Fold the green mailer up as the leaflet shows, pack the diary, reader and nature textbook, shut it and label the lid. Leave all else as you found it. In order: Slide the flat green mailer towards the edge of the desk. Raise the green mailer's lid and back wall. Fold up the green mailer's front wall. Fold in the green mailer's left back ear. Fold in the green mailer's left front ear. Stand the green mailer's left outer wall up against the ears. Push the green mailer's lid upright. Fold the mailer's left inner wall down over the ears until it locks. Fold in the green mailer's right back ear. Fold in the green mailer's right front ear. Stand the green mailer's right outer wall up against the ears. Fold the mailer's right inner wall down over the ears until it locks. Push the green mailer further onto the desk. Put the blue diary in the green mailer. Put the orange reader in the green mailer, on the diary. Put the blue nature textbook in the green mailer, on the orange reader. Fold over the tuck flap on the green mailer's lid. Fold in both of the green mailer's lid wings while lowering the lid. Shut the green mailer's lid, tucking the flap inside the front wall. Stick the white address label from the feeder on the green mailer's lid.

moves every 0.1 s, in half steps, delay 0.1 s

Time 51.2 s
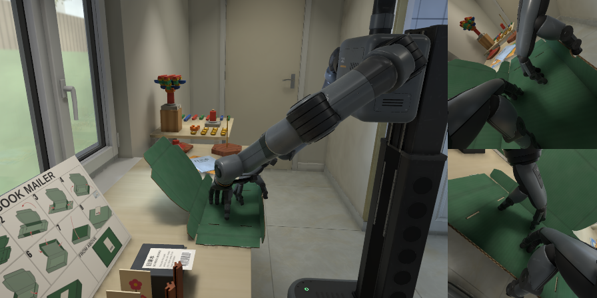C517 R530632512525597499403525501076t517500623i528592625m506593624r483593621e603574579 L502635496498600499521499402096t517511622i529396624m506394625r482395621e548536414

Lm500517503
L508532486
Rt500502500 L506526489
Ri500502500 L505516494486498492500e490494513
L502500497m500517502
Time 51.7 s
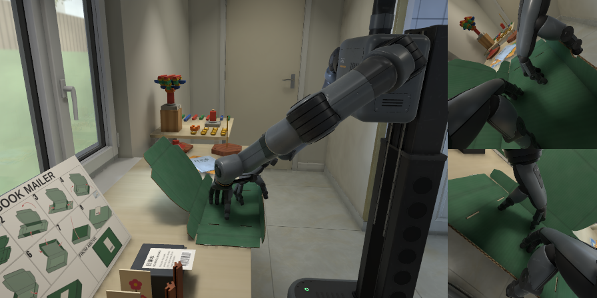C517 R530632512524597499403524501076t517500623i528591625m506593624r483593621e603574579 L502635496498600498522499402096t517511622i529396624m506395625r482395621e548535414

R509530502t499502500 L500482500488496493500
Ri500503499 L493458492489488492500m500508500
Ri500504499 L485438484487480490500m500492499
Rm500501502 L477438470487474488500m500486498
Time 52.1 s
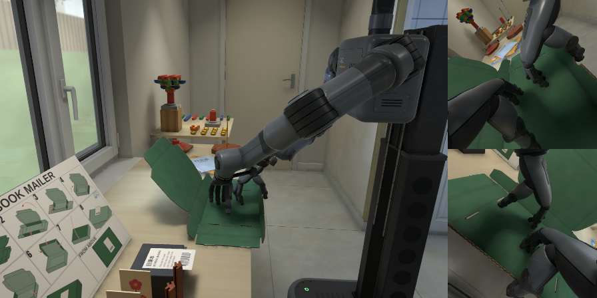C517 R530632512524597499403524501075t517500623i528591625m506592624r483593621e603574579 L502629495502600493526492404091t517511622i529396624m506411627r482395621e547532412

Ri500504500 L475444463488470486500m500486498
Rt500503500i500505500m500501502 L472452461490466487500
Rt500503501 L471462458490466487500
Rm500502502 L472468461491466488500
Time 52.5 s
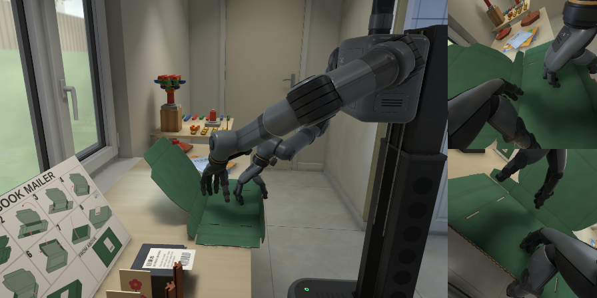C517 R530632512525597500403525501074t517501623i528591624m506592624r483593621e603574579 L497615486515598485549479415096t517511622i529396624m506396625r482395621e547523407

L472474461490466490500e501476488
Ri501506500 L473480459492466491500e499476492
L472484461490466493500
Rm500502502 L473490462492466494500
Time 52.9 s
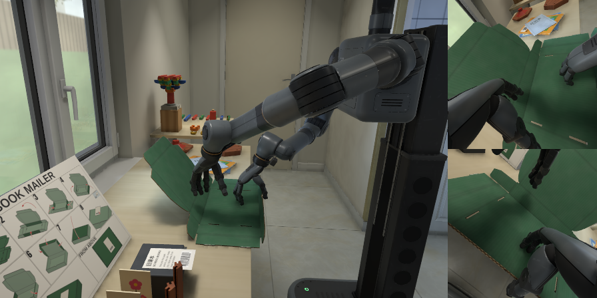C517 R530632512525597500403525501075t517501624i528591625m506592624r483593621e603574579 L493610478525595484565471430096t517511622i529396624m506395625r482395621e547519405

Rm500502502 L473492462494466495500
L475498461494466495500
Rt500503500i501507499 L473502462492466497500
L473506462492464497500
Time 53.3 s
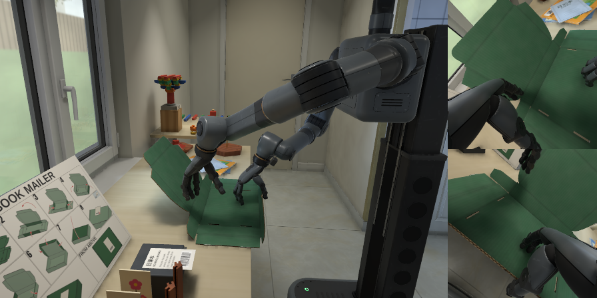C517 R530632512524597500403524501075t517501624i528591625m506592624r483593621e603574579 L488607470533593487580465451096t517511622i529396624m506395625r482395621e547518403

L476512462494464498500
L478520463496466499500
L479528464494468501500
Ri501508499 L485550474497476500500
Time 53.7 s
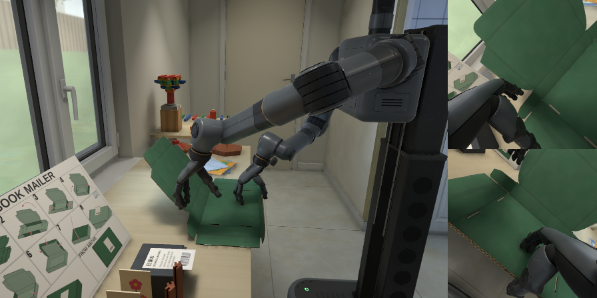C517 R530632512524597500403524501074t517502624i528591625m506592624r483593621e603574579 L484609462537593492589462476096t517511622i529396624m506395625r482395621e548519403

Rt500501500m500503502 L492568484497486500500e498530516
L505574494497494500500e502530514
L517564498500498500500e505528506
L536534499
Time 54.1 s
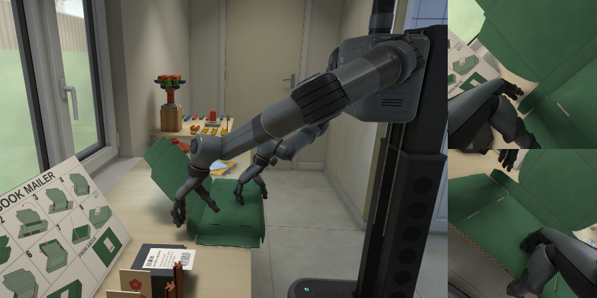C517 R530632512524597500403524501074t517502623i528591625m506592624r483593621e603574579 L483621458537593495592462489096t517511622i529396624m506395625r482395621e548525405

Ri501509499 L549502502
Rt500501501 L553484510
L547476521
L537474533i500502501
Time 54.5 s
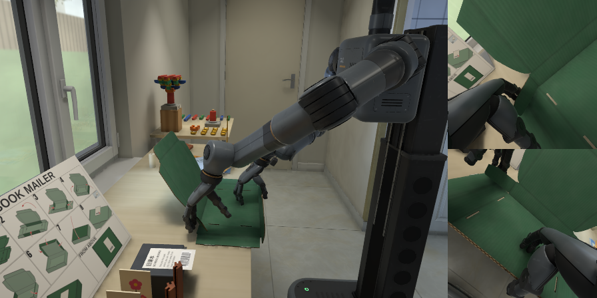C517 R530632512524597500403524501074t517501624i528591625m506593625r483593621e603574579 L493623459537593495592463489096t517511622i529394624m506395625r482395621e552525400

L529480545
Rt500504501i500502500m500499501r500496500 L517488553
Rt501511500i500496500m500497500r500495500 L508498559e482508527
Rt501519500i499491500m500494500 L496508562e475512539
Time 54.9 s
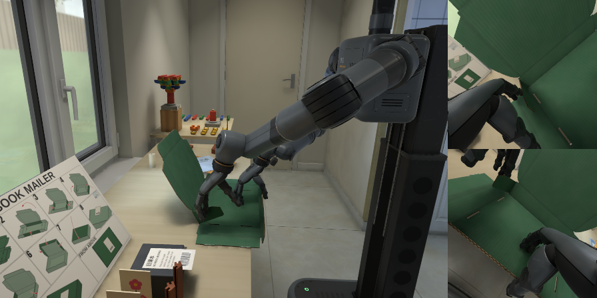C517 R530632512524597500403524501075t517501624i528591625m506592625r483591621e603574579 L501618469537593495592462489096t517511622i529397624m506395625r482395621e551525402

Rt501521500i499490501m500494500 L485514559e475518546
Rt500513499i499490500m500493500r500499500 L477522550e478522549
Rt500506499m500494500r501493500 L473524539
Rt500502499r501492500 L484512518i500498499
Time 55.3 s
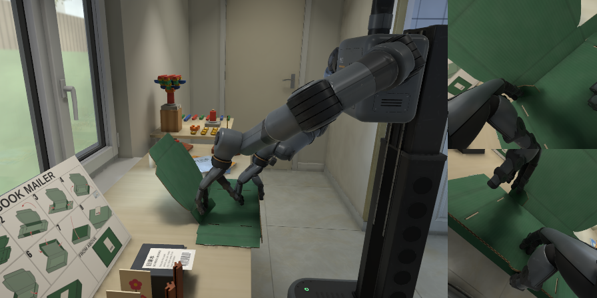C517 R529632512524597499403524501056t517515624i527589625m506585624r484588621e603574579 L497621481538592495592462489096t517511622i529397625m506395625r482395621e546529412

Rt500501499m500497500r501492500 L498492496
Rt500500499i499492500 L515462471i500497499
Rt500499500i499493500r500497500 L525436457i501495498
Ri499494500 L524422458i500496499
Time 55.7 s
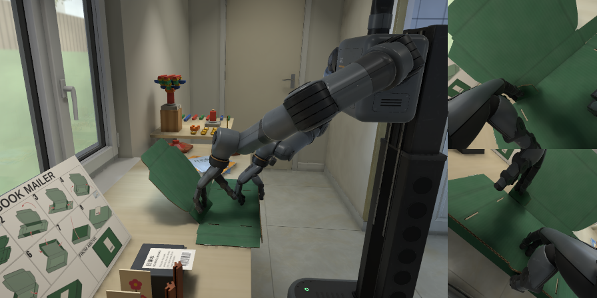C517 R529632512524597499403524501056t517513623i527588624m506582624r485579621e603574579 L498619480538593495592462489096t517511622i529399625m506395625r482395621e547527409

Rt500499500m500501500 L522422461502502501500e523444447
Ri499494501 L541454459501510506500
L567490455503518510500
L586516450505522514500
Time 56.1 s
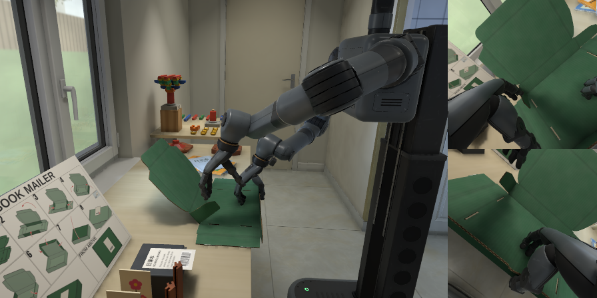C517 R529632512525597498403525501059t517510623i527589624m506582624r485578621e603573579 L505604471534594494593465486096t517511622i529396624m506395625r482395621e553517396

L591526446506522515500
Rt500500501 L593530447505522514500
Ri499494501 L593532450505524514500
L591530449506524515500
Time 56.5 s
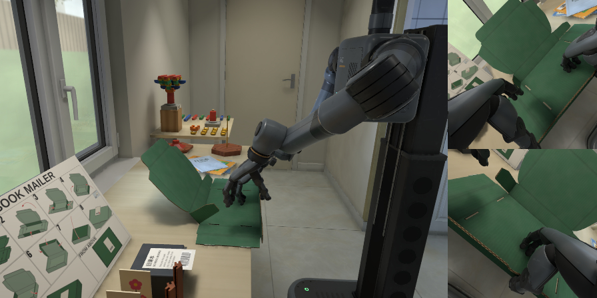C517 R529632512524597499403524501060t517510623i527589624m506582624r485578621e603573579 L524608460522597493592477469096t517511622i529395624m506395625r482395621e570515382

Rt500501500 L591530449506524515500
L587536455504520511500e567480475
L578544464504516508500
R513528502501498488500 L550560477502510504500
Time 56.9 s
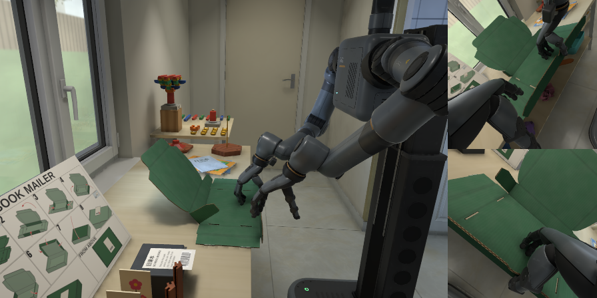C517 R529632512524597499403524501061t517509624i527590624m506582624r485578621e603574579 L546615449509599495587489451096t517511622i529395624m506395625r482395621e591511373

L522572491
L484556501500500500500
L454532505
L440514510
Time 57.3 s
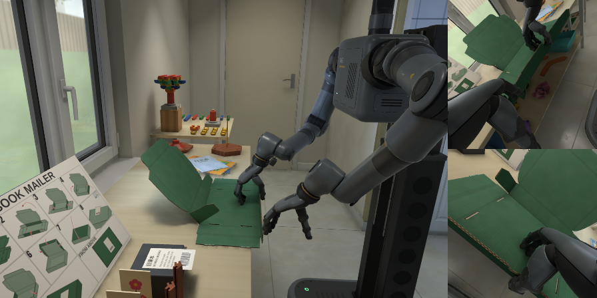C517 R529632512524597499403524501061t517509624i527589624m506582624r485578621e603574579 L549627447508600495585491449096t517511622i529395624m506395625r482395621e591519374

L440502517
L444496528e457510517
R514528501 L449494537m500499500e454512521
L462496547e460520523
